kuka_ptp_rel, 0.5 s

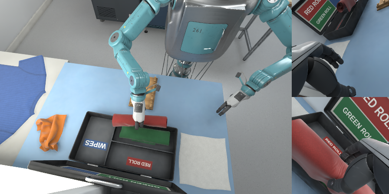R joints 46 43 -40 92 37 -69 33, 576 -300 982, 2 0 -100, 100 -1 2, 36, tips 15 19 124, 22 70 125, 4 71 126. L joints 56 54 -75 113 49 -40 20, 457 144 947, 10 -10 -99, -70 70 -14, 60, tips 15 -9 124, 22 -84 126, 4 -84 125. Torso joints 391. Base. Camera 812 -278 1683, -46 -1 -89, -7 100 3

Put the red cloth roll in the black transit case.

R: PTP_REL {A1 0.02, A2 -0.03, A3 0.00, A4 -0.21, A5 0.07, A6 0.12, A7 -0.13}
R: GRIP(21.6)
L: PTP_REL {A1 0.05, A2 -0.14, A3 -0.02, A4 -0.12, A5 0.02, A6 -0.07, A7 -0.01}
SET_base({forward 4.5, left 19.5, turn_left 0.35})
